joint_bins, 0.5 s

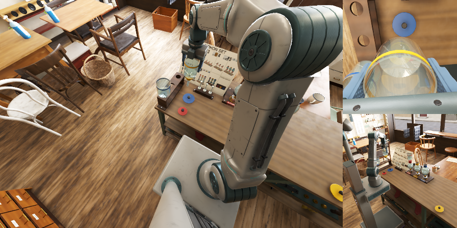R joints -38 26 4 87 -2 67 42, 468 353 1087, 1 0 -100, 0 -100 0, 80. Torso joints 530. Base. Camera -22 183 1521, 39 23 -89, 52 -86 0

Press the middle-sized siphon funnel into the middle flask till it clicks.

164 99 119 155 133 130 82 163 128 128 128 128
